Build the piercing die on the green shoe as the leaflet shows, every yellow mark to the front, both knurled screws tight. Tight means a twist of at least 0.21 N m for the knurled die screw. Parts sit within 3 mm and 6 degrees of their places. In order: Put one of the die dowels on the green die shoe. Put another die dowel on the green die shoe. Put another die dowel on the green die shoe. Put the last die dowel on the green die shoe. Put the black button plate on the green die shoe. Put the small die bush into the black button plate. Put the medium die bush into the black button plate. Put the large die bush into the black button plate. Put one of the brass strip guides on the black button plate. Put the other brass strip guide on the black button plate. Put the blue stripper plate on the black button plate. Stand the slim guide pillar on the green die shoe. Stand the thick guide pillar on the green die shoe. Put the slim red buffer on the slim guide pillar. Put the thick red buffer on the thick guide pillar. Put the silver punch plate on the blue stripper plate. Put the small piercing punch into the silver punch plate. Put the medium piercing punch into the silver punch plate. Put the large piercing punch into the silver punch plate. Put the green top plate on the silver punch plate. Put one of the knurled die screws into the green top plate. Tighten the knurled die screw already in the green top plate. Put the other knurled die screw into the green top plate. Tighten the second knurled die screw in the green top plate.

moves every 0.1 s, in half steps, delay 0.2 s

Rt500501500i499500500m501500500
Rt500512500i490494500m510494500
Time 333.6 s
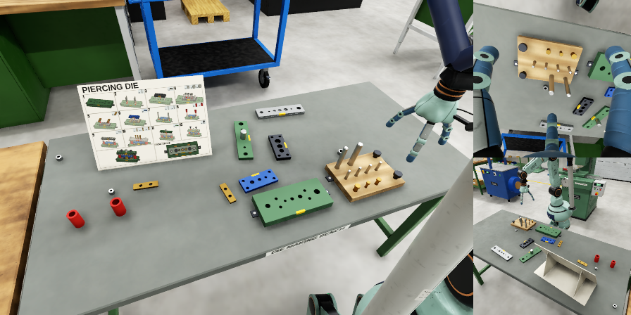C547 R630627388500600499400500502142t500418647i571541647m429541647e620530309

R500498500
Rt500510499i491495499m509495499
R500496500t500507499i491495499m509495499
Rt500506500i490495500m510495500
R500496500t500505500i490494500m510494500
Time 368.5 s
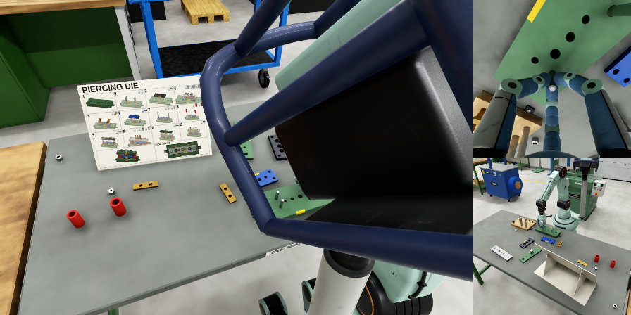C547 R564677386499600499451501587005t500490646i510506646m491505646e575559321

Rt500499500i499500500m501500500
Rt500498500i502501500m498501500
Rt500496500i504502500m496502500
Rt500493500i506503500m494503500
Ri505503500m495503500
Ri503502500
Rt500499500
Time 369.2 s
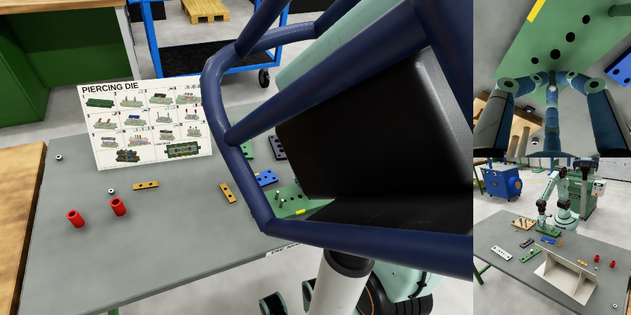C547 R564677386499600499451501587014t500485646i513507646m487507646e575559321

hold
hold
R500490500
R500472500
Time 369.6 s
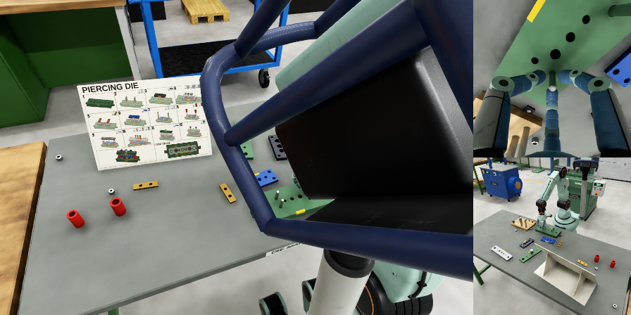C547 R564677386499600499451501587021t500481647i516509646m484509646e575559321

R504454501
R509442503
R521446507
R543460515
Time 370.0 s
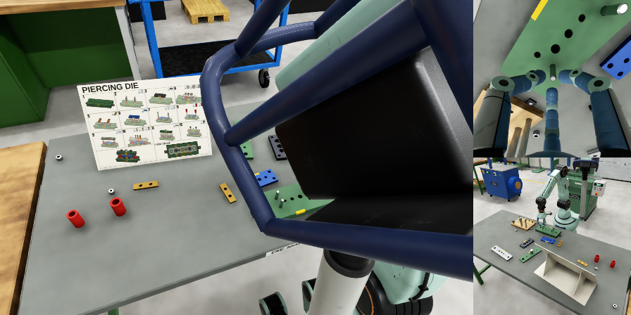C547 R565670386499600499451501587021t500481647i516509646m484509646e576558317

R567476526
R586488533500500498500
R599494537
R608496539
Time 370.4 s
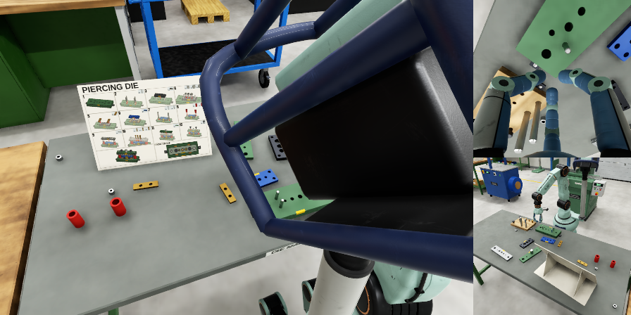C547 R576662390499600499451501587021t500481647i516509646m484509646e576557314

R608496539502500498500
R610494541
R612494541
R610496541
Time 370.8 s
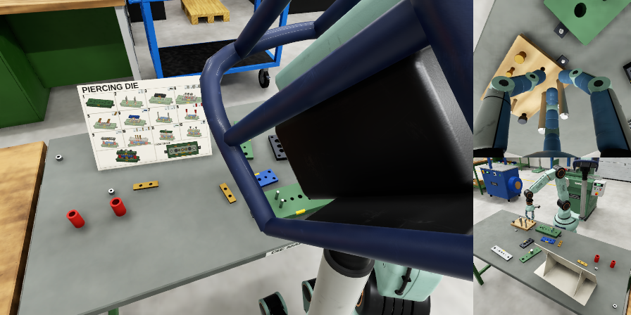C547 R599661398499600499451500587021t500481647i516509646m484509646e578559323

R608496539
R601496536501500496500
R584506531
R565522524
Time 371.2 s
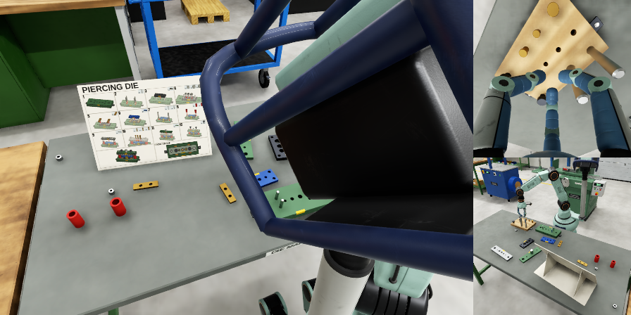C547 R622659407499600499451500587021t500481647i516509646m484509646e585563334

R543536515
R521542507
R507532503
hold
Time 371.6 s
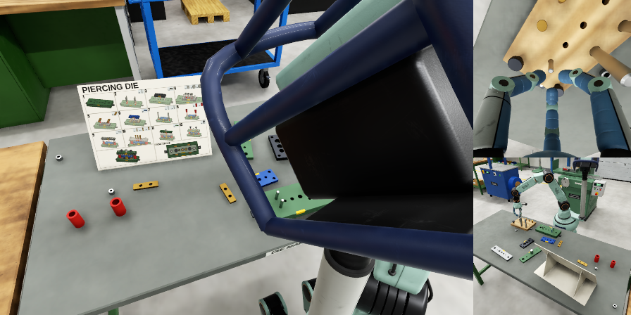C547 R635665411500600499451500587021t500481647i516509646m484509646e593568343

hold
hold
R500520500
R500540502t500503500i497498500m503499500
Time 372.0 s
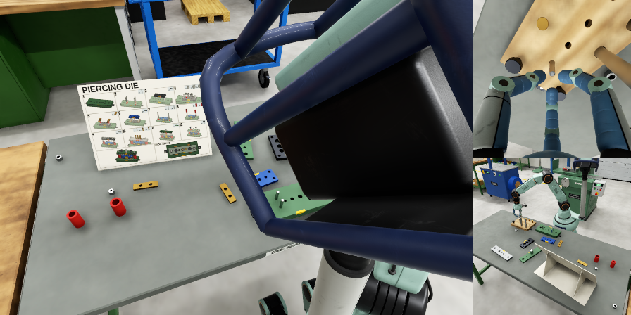C547 R635668411500600500451500587021t500481647i516509646m484509646e594569344

R500546502t500503499i496498499m504498499
R500538500502500500500t500502500i498499500m502499500
R500522500t500503499i497498499m503498499
R500506500t500499500i501500500m499500500
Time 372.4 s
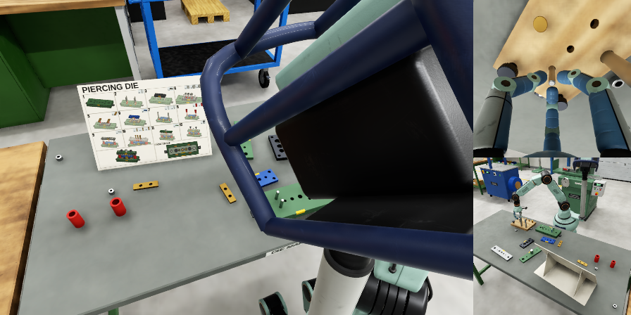C547 R635676412500600500451500587016t500484646i513508646m486508646e595571347

Rt500502499i496498499m503498499
Rt500503501i497498501m503498501
Rm503499501
Rt500503501i497498501m503499501
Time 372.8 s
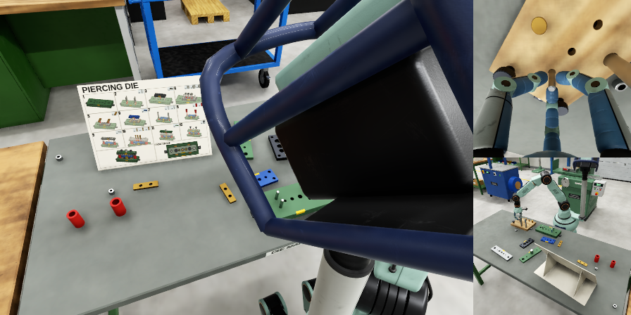C547 R635677412500600500451500587012t500485646i512507646m488507646e595571347

Rt500505500i496498500m504498500
Rt500502499i498499499m502499499
Rt500505497i494496496m506496496
Rt500506496i491494494m509494494
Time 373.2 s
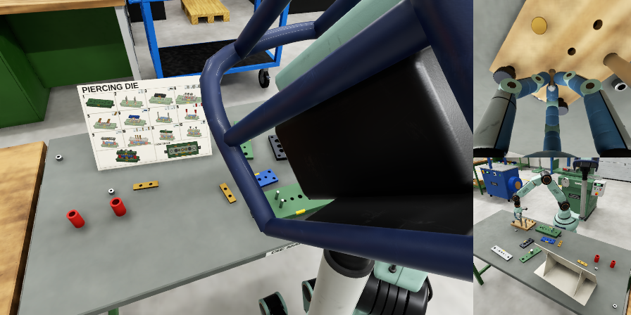C547 R635677412500600501451500587007t500489647i510506648m490506647e595571347

Ri491495495m508495495
Ri492496495
hold
hold
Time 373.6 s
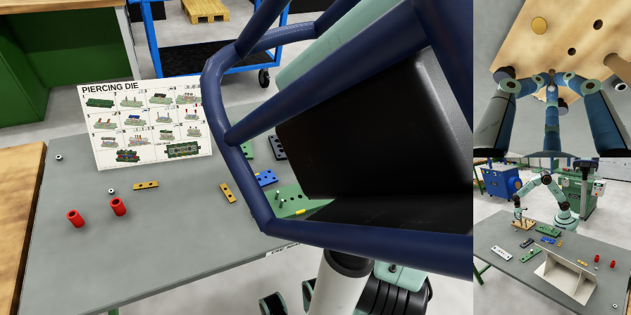C547 R635677412500600500451500587005t500489646i509505646m491505646e595571347

R500488500
R500474500
R500466500
R498464498
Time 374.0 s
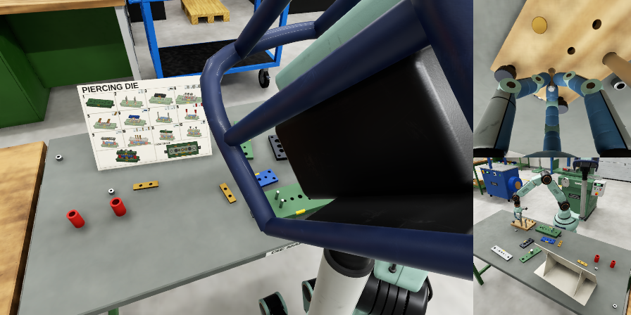C547 R635676412500600500451500587005t500489646i509505646m491505646e595571347

R485456492
R467452485500502500500
R445466474500504500500
R427484463498504502500
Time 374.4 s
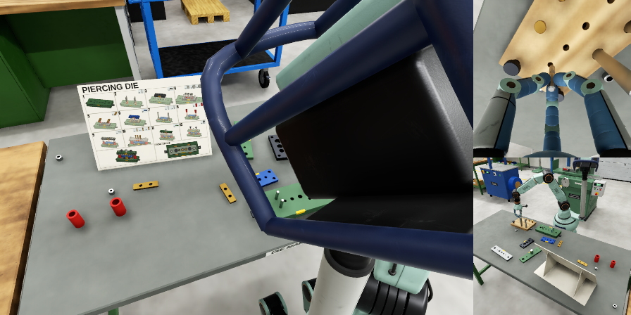C547 R633667410500600501451500587005t500489646i509505646m491505646e593568343

R407492454498504502500
R394492446500506500500
R387494443500506500500
R388494445498506502500
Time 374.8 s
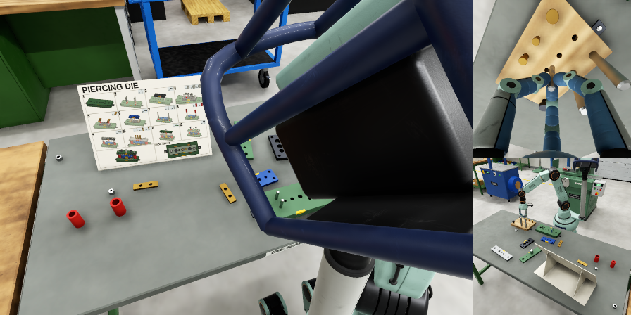C547 R615663402500600501454500589005t500489646i509505646m491505646e584562333

R388494445498506502500
R390494445498506502500
R390494445499506504500
R394498448499506504500
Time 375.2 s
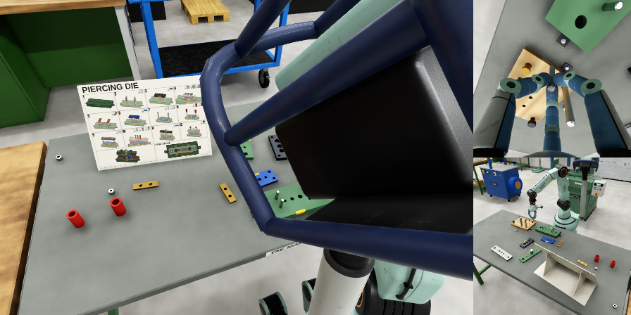C547 R591662390501600501459500591005t500489646i509505646m491505646e576557317

R412510456
R434522466498504502500
R461534482
R483540495
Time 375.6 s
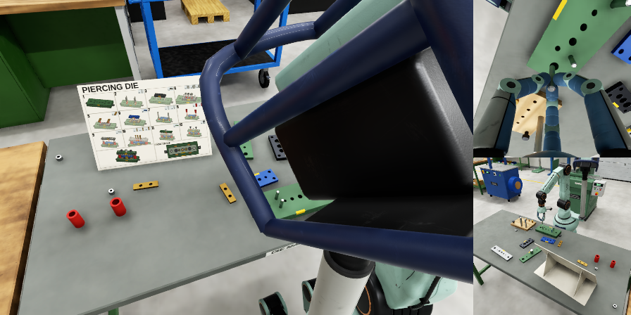C547 R570663379501600501462500592005t500489646i509505646m491505646e577555305

R494528499
hold
hold
Ri493495496
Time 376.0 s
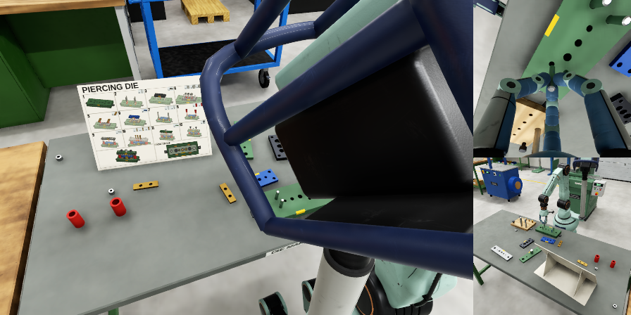C547 R567669378500600500463500593005t500489646i509505646m491505646e577556308

R500502500
R500508500500500498500
R498512500497500496500
R498516500
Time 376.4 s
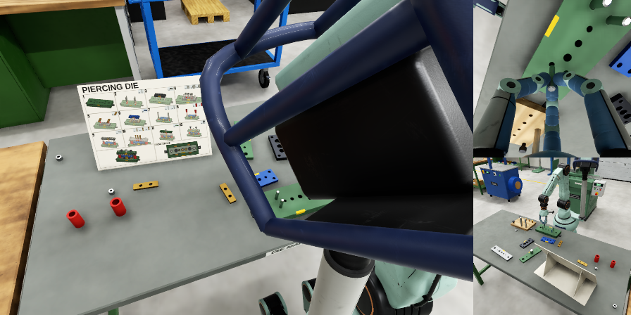C547 R567669378500600500463500593005t500489646i509505646m491505646e577556308

R500518502500500498500
R500520500
R500522500
R500522500
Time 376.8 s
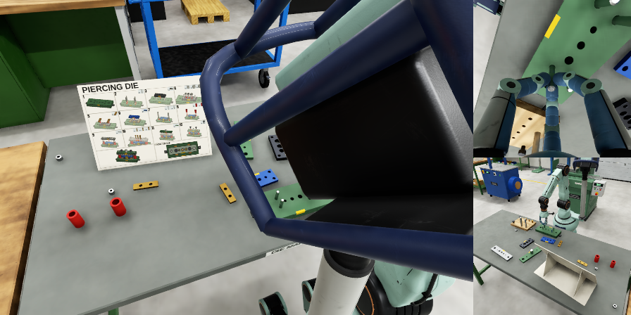C547 R567673378502600499463502593005t500489646i509505646m491505646e577556311

R500520500
R500512500
hold
hold
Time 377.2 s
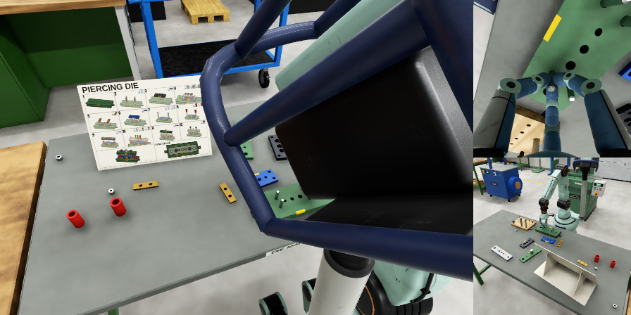C547 R566678378502600499463502593005t500489646i509505646m491505646e576557314

Rt500503498i496498498m504498498
Rt500501500i499500500m501500500
Rt500498500i502501500m498501500
Rt500496500i504502500m496502500
Rt500494500i506503500m495503500
Rt500495500i506503500m495503500
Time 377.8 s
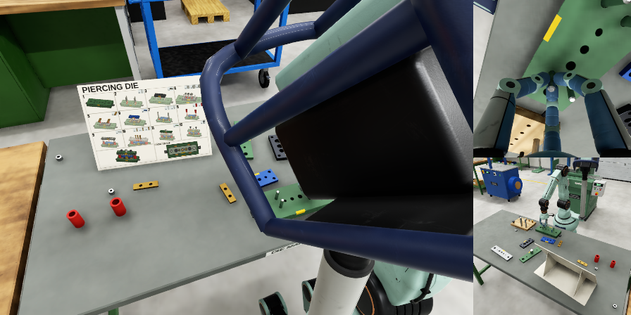C547 R566677378502600499463502593008t500488647i510506647m490506647e576557314

Ri503502500
hold
hold
hold
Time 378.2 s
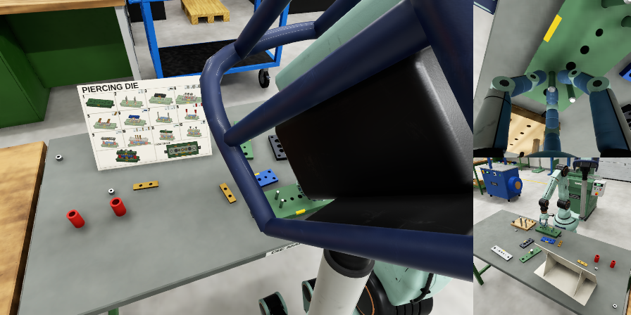C547 R566678378502600499463502593020t500482646i516509646m484509646e576557315

R500490500
R500470500
R502450502500502500500
R507434505500504500500
R519434515500510500500t500489500i510506500m491505500
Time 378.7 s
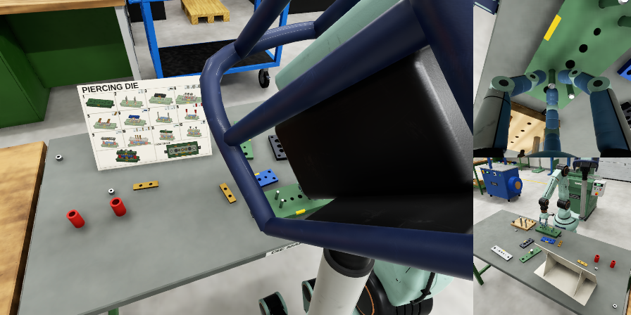C547 R566675378502600499463502593020t500482646i516509646m484509646e576556312

R535444531500518500500
R552456546500526500500
R566464556500534500500
R573470561500538500500
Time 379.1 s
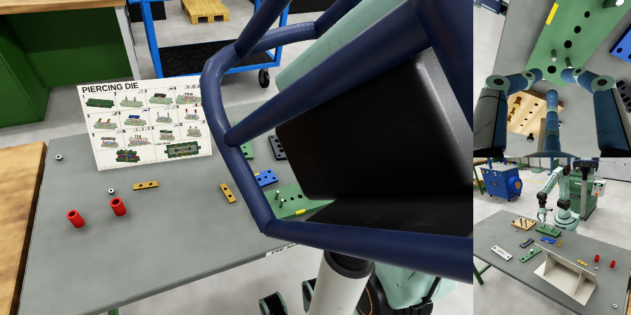C547 R571661381502600499470501596035t500474646i522512646m479512646e577556307

R575474565500538500500
R577478564502538498500
R575480565502540498500m499500500
R576484567502540498500
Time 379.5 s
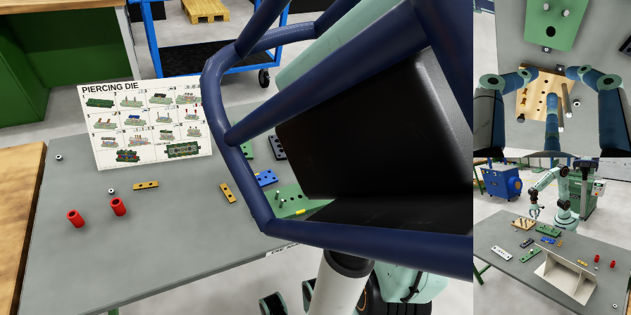C547 R586654394500600499497501600042t500471646i525515646m475514646e576557316

R578490566502540500500
R577496564502540500500
R577500564502540500500
R576504567502538498500
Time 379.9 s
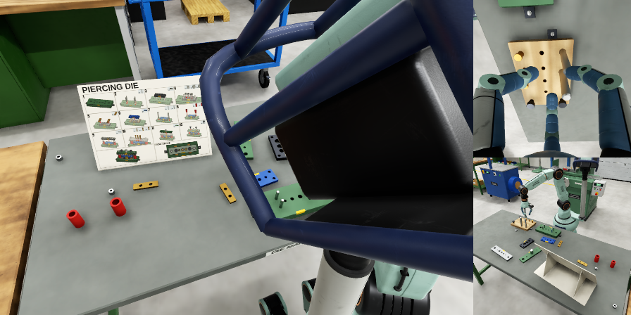C547 R603650409500600499528501596043t500471646i525515646m474514646e580561330

R576508567502538498500
R575512565502538500500
R575516565502540500500
R575522565502540500500
